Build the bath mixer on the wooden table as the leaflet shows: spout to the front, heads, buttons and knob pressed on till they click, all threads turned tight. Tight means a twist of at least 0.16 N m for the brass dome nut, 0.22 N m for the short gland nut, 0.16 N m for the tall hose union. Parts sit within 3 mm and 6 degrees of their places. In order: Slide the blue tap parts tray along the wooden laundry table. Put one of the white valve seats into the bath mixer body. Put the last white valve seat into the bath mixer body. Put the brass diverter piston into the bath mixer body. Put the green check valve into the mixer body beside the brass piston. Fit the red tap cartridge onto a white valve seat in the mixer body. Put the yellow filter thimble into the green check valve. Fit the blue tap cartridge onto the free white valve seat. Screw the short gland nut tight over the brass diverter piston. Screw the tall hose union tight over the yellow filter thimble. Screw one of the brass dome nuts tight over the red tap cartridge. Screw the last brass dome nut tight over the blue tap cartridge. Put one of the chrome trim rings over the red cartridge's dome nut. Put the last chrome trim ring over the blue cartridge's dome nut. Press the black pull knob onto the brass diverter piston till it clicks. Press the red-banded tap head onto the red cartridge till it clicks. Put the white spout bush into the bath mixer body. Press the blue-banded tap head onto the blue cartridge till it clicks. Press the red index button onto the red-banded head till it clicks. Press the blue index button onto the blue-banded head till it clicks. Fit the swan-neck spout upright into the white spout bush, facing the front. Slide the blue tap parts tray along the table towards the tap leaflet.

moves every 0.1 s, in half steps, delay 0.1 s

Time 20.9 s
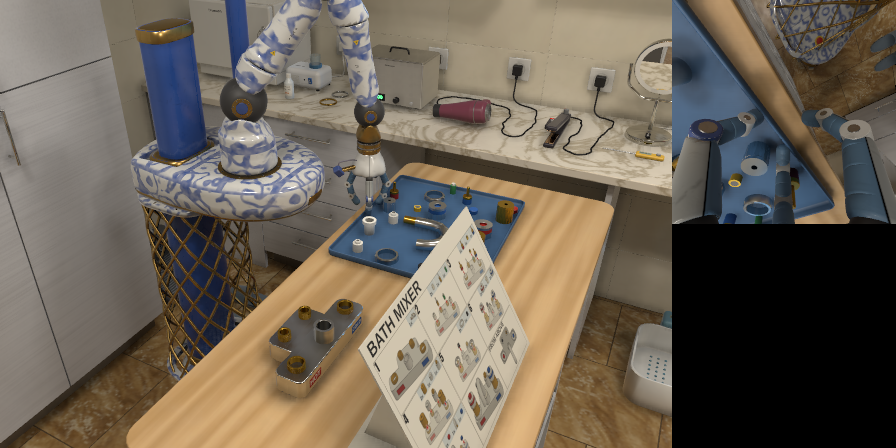C531 R517696606501600500499500600048t500466646i527516646m472515646e493556605

R479500512
R482500509
R487500506
hold
R498498501
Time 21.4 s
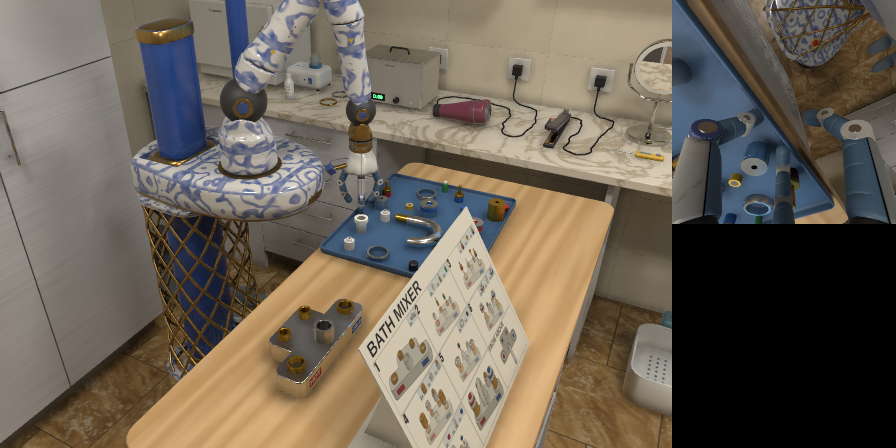C531 R513696608500600500499500600049t500466647i528516646m472515646e491555606

R502496499
R503488497
R503480497
R502472499t500497500i504502500m495503500
R500472500t500495500m494503500
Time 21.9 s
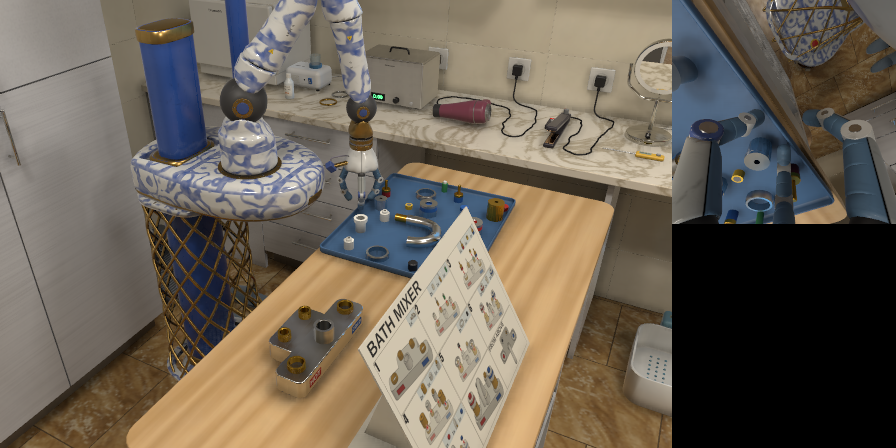C531 R513694608500600500499500600049t500467646i528517646m473516646e489553606

R500482500t500496500i504502500
hold
R500498500
hold
R500498500t500503500i498499500m502499500
